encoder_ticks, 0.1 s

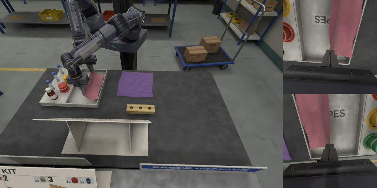R joints -36 60 -12 92 -12 39 19, 453 22 86, 0 0 -100, 34 -94 0, 2. L joints 3 74 31 54 -54 70 -126, 630 86 87, 0 0 -100, -34 94 0, 2. Torso joints 583. Base. Camera 1019 638 747, -59 -24 -77, -38 92 1
1641,2726,1911,3100,1916,2490,2260,2,2083,2886,2403,2663,1433,2846,611,2,583,0,0,2048

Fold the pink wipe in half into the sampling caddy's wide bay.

1690,2743,1905,3107,1903,2452,2227,6,2044,2955,2396,2579,1431,2846,607,6,583,0,0,2048
